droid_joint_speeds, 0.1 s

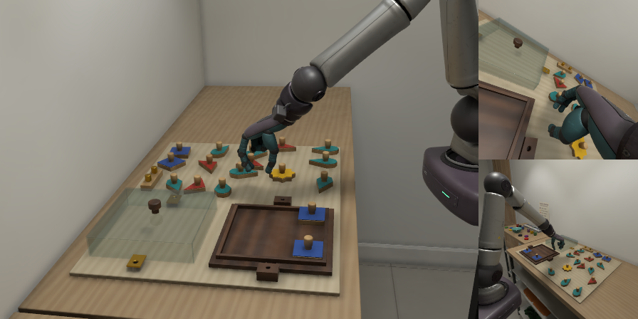R joints -9 21 -7 107 -42 25 68, 568 -19 104, 1 1 -100, 87 -50 1, 32, tips 15 23 124, 24 70 125, 7 70 125, -10 40 64, -21 39 59. Torso joints 643. Base. Camera 684 1126 626, -6 -92 -40, -100 8 -4

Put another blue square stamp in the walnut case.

[0.73, 0.45, 0.33, -0.70, 0.46, 0.03, -0.87, 0.67, 0.000, 0.000, 0.000, 0.000, 0.000, 0.000, 0.000, 0.000, 0.000, 0.000, 0.000, 0.010, 0.000, 0.000, 0.000, 0.000, 0.000, 0.000, 0.00]
